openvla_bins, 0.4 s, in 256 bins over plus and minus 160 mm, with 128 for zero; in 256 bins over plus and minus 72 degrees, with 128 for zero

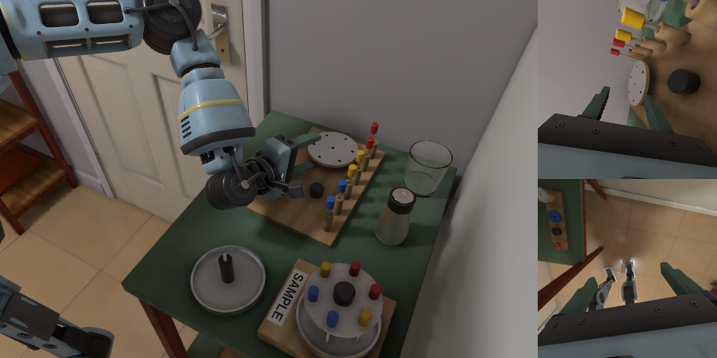R -190 434 568, 1 69 73, -10 72 -68, 110. L 84 -54 813, 71 -34 61, -14 78 61, 60. Base. Camera 1474, -1 -69 -73

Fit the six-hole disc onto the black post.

128 128 128 128 128 128 255 138 128 143 128 128 128 140 128 128 128
